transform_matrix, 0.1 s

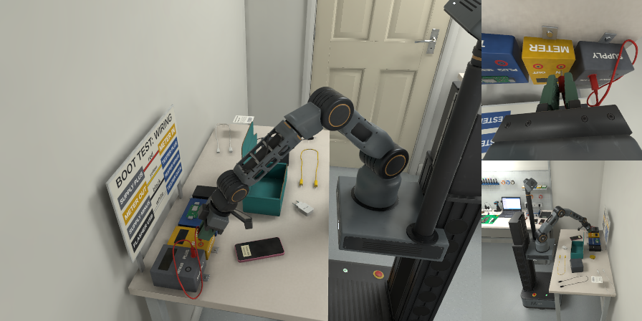R 586 304 908, 47 16 -87, -32 95 1, 13. Base. Camera 306 1020 1682, 18 -81 -56, -98 -19 -4
matrix: -0.822 -0.321 0.470 0.586 -0.275 0.947 0.165 0.304 -0.498 0.006 -0.867 0.908; gripper: 0.013
base: 0.000 0.000 0.000

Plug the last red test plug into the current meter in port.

matrix: -0.821 -0.321 0.473 0.586 -0.274 0.947 0.166 0.305 -0.501 0.007 -0.865 0.904; gripper: 0.000
